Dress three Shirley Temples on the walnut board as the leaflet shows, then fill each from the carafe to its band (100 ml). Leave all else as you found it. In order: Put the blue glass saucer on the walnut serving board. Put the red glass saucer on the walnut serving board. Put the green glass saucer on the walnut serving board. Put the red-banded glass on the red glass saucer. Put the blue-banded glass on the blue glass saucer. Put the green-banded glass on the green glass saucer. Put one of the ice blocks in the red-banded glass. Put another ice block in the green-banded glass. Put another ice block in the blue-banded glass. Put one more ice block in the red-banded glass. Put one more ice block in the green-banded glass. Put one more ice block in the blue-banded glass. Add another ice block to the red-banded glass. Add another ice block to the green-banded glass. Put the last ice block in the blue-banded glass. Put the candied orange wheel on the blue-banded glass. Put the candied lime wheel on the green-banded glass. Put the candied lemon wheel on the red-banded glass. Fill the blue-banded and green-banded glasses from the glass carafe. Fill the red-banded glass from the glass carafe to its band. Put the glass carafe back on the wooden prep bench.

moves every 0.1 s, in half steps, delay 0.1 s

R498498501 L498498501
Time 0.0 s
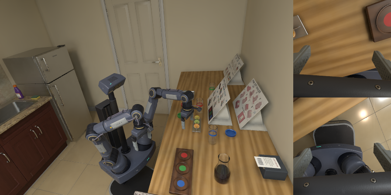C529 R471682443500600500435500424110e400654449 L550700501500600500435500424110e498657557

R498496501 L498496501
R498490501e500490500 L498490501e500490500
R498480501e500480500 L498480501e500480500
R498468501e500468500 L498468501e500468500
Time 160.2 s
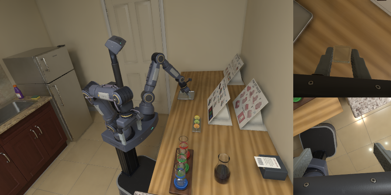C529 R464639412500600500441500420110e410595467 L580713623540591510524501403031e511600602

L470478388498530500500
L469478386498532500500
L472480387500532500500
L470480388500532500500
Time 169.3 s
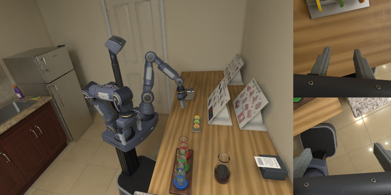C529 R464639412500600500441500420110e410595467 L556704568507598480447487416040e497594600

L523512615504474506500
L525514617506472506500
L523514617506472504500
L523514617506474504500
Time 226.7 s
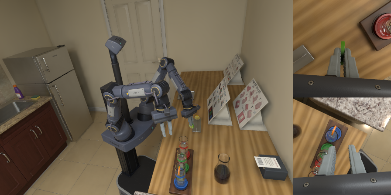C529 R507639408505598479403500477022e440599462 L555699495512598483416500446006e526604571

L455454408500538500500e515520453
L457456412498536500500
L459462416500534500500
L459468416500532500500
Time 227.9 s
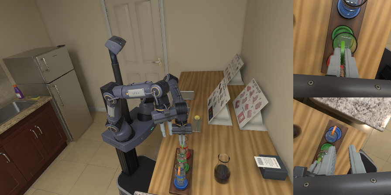C529 R507639407505598480403500477022e440600462 L528689437496598481402500519006e526623529

L484516469498514500500
hold
hold
hold
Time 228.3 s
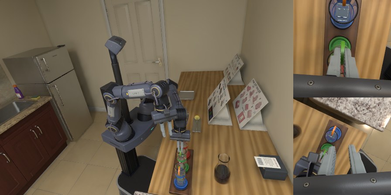C529 R507639407505598480403500477022e440600462 L524692431494598480404500528006e524629521

hold
hold
hold
L500498504
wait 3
L500510504
L500520504
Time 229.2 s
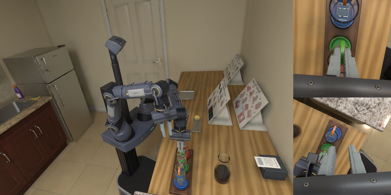C529 R507639407505598480403500477022e440600462 L525692431494598480404500527006e524629521

L500524504
L498522504
L498520504
L500520504500500500517
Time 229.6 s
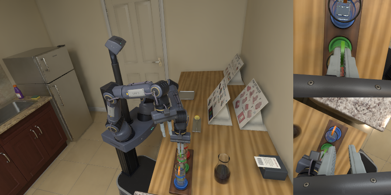C529 R507639407505598480403500477022e440600462 L525697431494598480404500527006e525630521

hold
L500504504
hold
hold
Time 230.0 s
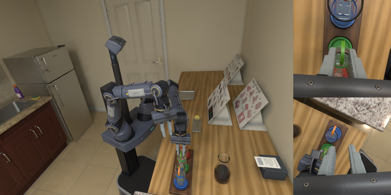C529 R507639407505598480403500477022e440600462 L525699431494598480404500527023e525630521

L498498502
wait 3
L502470508500498500500
L507444520500494500500e505482518
L519446549500486500500e517464545
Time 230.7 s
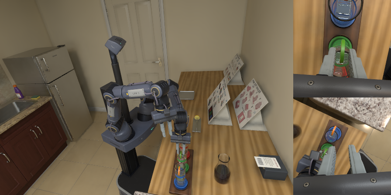C529 R507639407505598480403500477022e440600462 L525696432494598480404500526023e525630521

L533470578502478502500
L541490594504470504500
L542500596506466504500
L544508598506464504500
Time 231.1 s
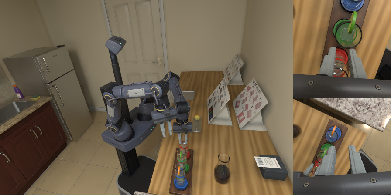C529 R507639408505598480403500477022e440600462 L532691447497598481400498509023e529621534

L544510604504464504500
L546512610504464502500
L544512608504466502500
L544516606506466504500
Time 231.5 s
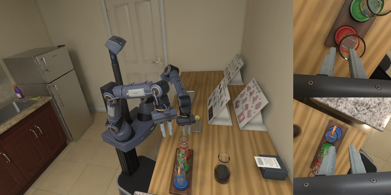C529 R507639408505598480403500477022e440600462 L541693468500599484401497484023e531613550

L546518608506464504500
L546520606506464504500
L544520604506464502500e497486560
L542522600506464502500
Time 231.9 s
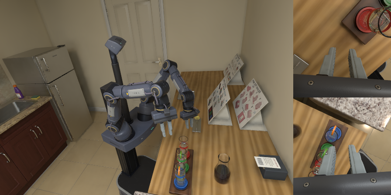C529 R507639408505598480403500477022e440600461 L551697489501599487409495460023e530608564

L542522598504464502500
L542522598504466504500
L542522600504470502500
L542524602504470502500
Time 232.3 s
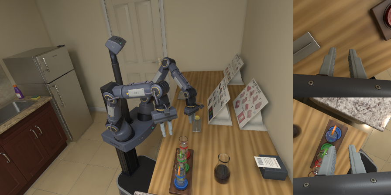C529 R507639408505598480403500477022e440599462 L560702509502600491422496438023e529605575

L542526602504468502500
L542526604506466504500
L542528602506466504500
L544530604506464502500
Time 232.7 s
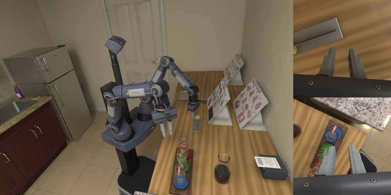C529 R507639408505598480403500477022e440599461 L569708530501600495438497422023e527605583

L542532600504466502500
L542532602504466502500
L540530600504466502500
L533526584504470502500
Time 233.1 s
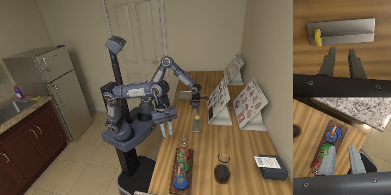C529 R507639408505598480403500477022e440599461 L579714551501600498459498409023e528606588

L526520565504478502500
L516512539504488500500
hold
hold
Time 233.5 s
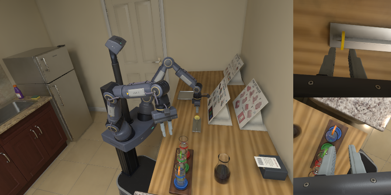C529 R507639408505598479403500477022e440599461 L584718562500600500472500404023e531608590

hold
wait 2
L496498498
hold
hold
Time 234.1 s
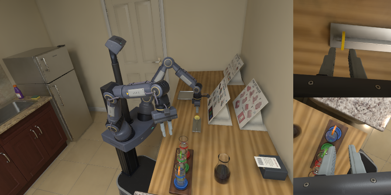C529 R507639408505598479403500477022e440599461 L583718562500600500472500404023e531608590

hold
L496520500
L496542500
L496556500e534528498
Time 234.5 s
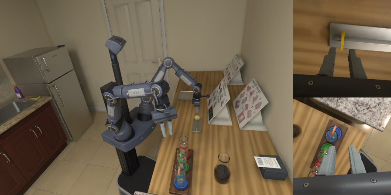C529 R507638408505598479403500477022e440599461 L583719562500600500472500404023e531609590

L498556500e534530498
L498546500e528524494
L498534500
L498518500
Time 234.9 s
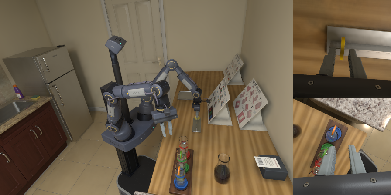C529 R507639408505598479403500477022e440599461 L583731562500600500472500404023e538614589

hold
hold
L498496500500500500478
hold
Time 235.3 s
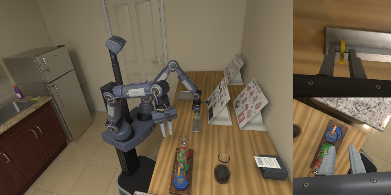C529 R507639408505598479403500477022e440599462 L583733562500600500472500404023e539615588

hold
hold
hold
hold
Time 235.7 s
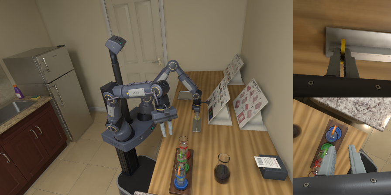C529 R507639408505598479403500477022e440599461 L583733562500600500472500404006e539615588

hold
hold
L498480500
L498460498
L493450488500506500500
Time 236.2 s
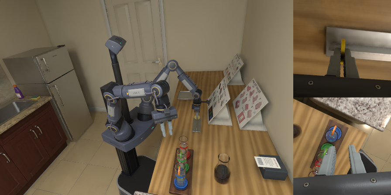C529 R507639408505598479403500477022e440599461 L583731562500600500472500404006e538614588

L485452475500512500500
L473452449500520500500
L464452428500526500500
L459458418500532500500
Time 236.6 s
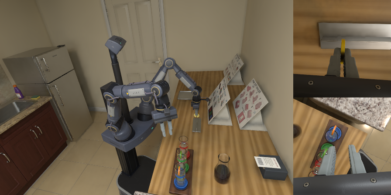C529 R507639408505598479403500477022e440599462 L580721555500600500462500407006e533610588

L459464422500536500500
L462466424498536500500
L459464420498538500500
L457462414500538500500
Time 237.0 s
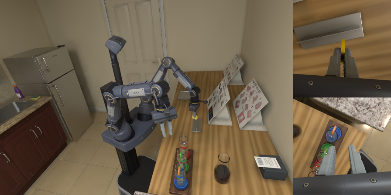C529 R507639408505598479403500477022e440599462 L572714538500600500440500420006e530606584

L457462412500538500500
L457462410500538500500
L457462414500538500500
L455462410500538500500
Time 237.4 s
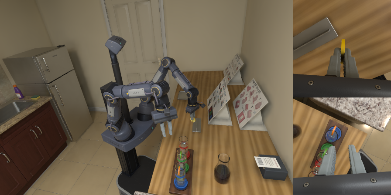C529 R507639408505598479403500477022e440599462 L563706520500600500421500439006e529605578

L457462412500538500500
L455462410500538500500e512512457
L455462410500538500500
L457464412498538500500
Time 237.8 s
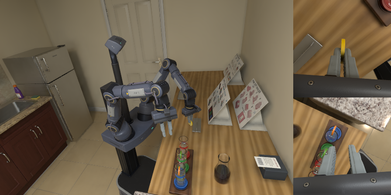C529 R507639408505598479403500477022e440599462 L554698502500600501407501463006e530606570

L457464414498538500500
L459466420500538500500
L462468424500536500500
L462472424500534500500
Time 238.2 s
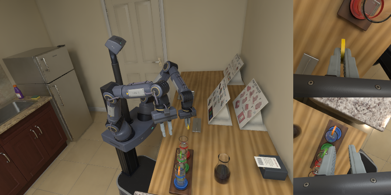C529 R507639408505598479403500477022e440599462 L546691485500600500401500489006e531609559

L459476420500532500500
L457494416500532500500
L457512416500534500500
L462524428498530500500
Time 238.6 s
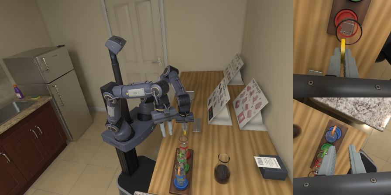C529 R507639408505598479403500477022e440599462 L537688468500600501401500513006e530614546

L471524446498524500500
L484516471498514500500
hold
L500498500
